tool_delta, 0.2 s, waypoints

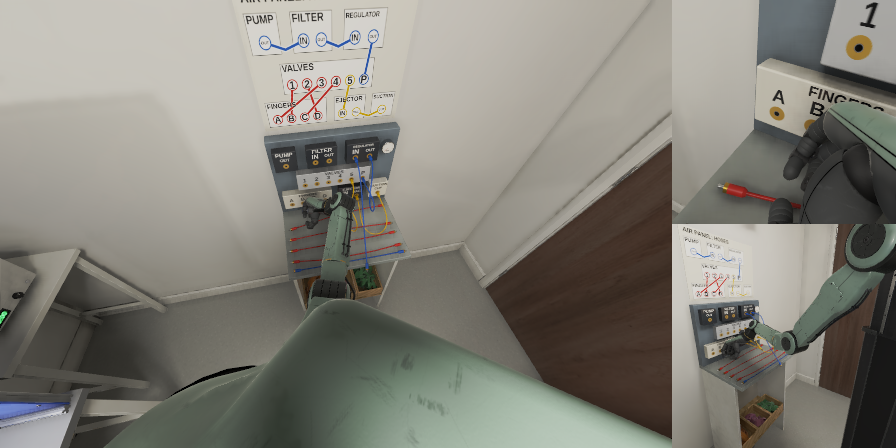R -130 781 625, -43 89 -13, -30 0 95, 11, tips 22 35 129, 24 78 130, 8 52 90, -13 48 79. Base. Head -65 52. Camera 1625, 0 79 62, 100 0 0

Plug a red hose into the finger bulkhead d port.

R509503518502500497499i500500500m500500500r500500500 B500500500 E501500
